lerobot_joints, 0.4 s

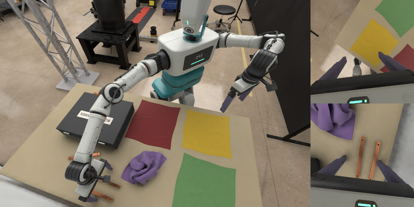R joints -67 114 23 35 -46 74 -84, 381 -732 12, 0 0 -100, 65 -76 0, 128. L joints 109 9 -84 80 107 -102 74, 440 -7 217, 0 0 -100, 0 -100 0, 128. Torso joints 331. Base. Camera 612 -551 780, -53 30 -79, 51 86 -2
{"right_j1.pos": -66.8, "right_j2.pos": 113.6, "right_j3.pos": 23.3, "right_j4.pos": 35.3, "right_j5.pos": -46.3, "right_j6.pos": 73.9, "right_j7.pos": -83.6, "right_grip.pos": 100, "left_j1.pos": 109.0, "left_j2.pos": 8.8, "left_j3.pos": -83.9, "left_j4.pos": 80.0, "left_j5.pos": 107.4, "left_j6.pos": -101.7, "left_j7.pos": 74.1, "left_grip.pos": 100, "t1.pos": 331.1, "forward.pos": 0.0, "left.pos": 0.0, "turn_left.pos": 0.0}

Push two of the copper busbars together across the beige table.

{"right_j1.pos": -65.9, "right_j2.pos": 113.3, "right_j3.pos": 22.9, "right_j4.pos": 36.0, "right_j5.pos": -46.8, "right_j6.pos": 73.9, "right_j7.pos": -83.3, "right_grip.pos": 89, "left_j1.pos": 109.1, "left_j2.pos": 8.8, "left_j3.pos": -83.9, "left_j4.pos": 80.0, "left_j5.pos": 107.3, "left_j6.pos": -101.7, "left_j7.pos": 74.1, "left_grip.pos": 100, "t1.pos": 331.1, "forward.pos": 0.0, "left.pos": 0.0, "turn_left.pos": 0.0}
